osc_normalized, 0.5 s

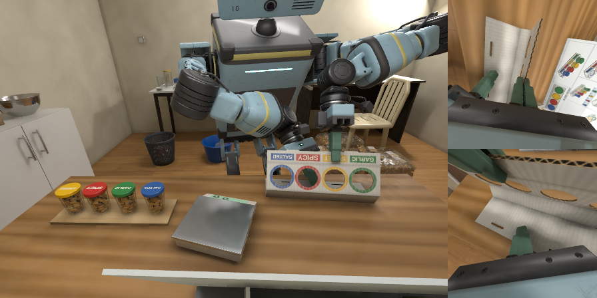R 453 42 18, 70 22 -68, 29 -96 -1, 0. L 495 59 114, 47 -16 -87, 82 -28 50, 2. Base. Camera 912 -284 377, -89 13 -44, 17 98 -5

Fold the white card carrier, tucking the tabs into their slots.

[0.000, 0.000, 0.000, 0.000, 0.000, 0.000, 1.00, 0.392, -0.139, -0.070, -0.100, -0.277, -0.005, 0.99, 0.000, 0.000, 0.000]
